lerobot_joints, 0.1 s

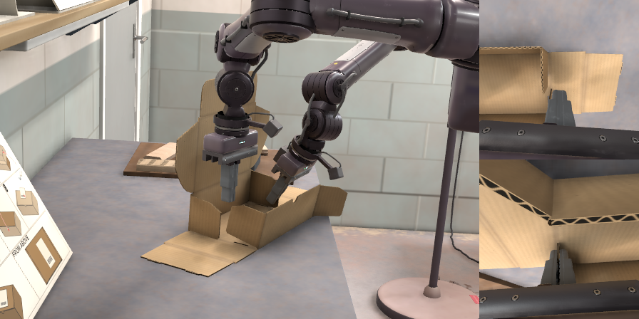R joints 81 26 -112 97 -54 -39 158, 519 -79 887, 49 -2 -87, 3 100 0, 2. L joints 98 38 -113 95 -71 4 137, 495 189 966, 0 0 -100, 16 99 0, 0. Torso joints 813. Base. Camera -140 1432 1412, 43 -87 -26, -89 -46 5
{"right_j1.pos": 80.9, "right_j2.pos": 25.7, "right_j3.pos": -111.9, "right_j4.pos": 97.2, "right_j5.pos": -54.5, "right_j6.pos": -38.8, "right_j7.pos": 157.7, "right_grip.pos": 2, "left_j1.pos": 97.6, "left_j2.pos": 38.1, "left_j3.pos": -113.0, "left_j4.pos": 94.7, "left_j5.pos": -71.2, "left_j6.pos": 4.5, "left_j7.pos": 136.9, "left_grip.pos": 0, "t1.pos": 812.9, "forward.pos": 0.0, "left.pos": 0.0, "turn_left.pos": 0.0}

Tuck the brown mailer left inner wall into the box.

{"right_j1.pos": 80.1, "right_j2.pos": 25.4, "right_j3.pos": -112.6, "right_j4.pos": 95.3, "right_j5.pos": -52.5, "right_j6.pos": -37.0, "right_j7.pos": 155.5, "right_grip.pos": 0, "left_j1.pos": 98.3, "left_j2.pos": 42.7, "left_j3.pos": -114.8, "left_j4.pos": 90.9, "left_j5.pos": -70.7, "left_j6.pos": 5.8, "left_j7.pos": 130.1, "left_grip.pos": 0, "t1.pos": 812.0, "forward.pos": -0.1, "left.pos": -0.1, "turn_left.pos": 0.0}
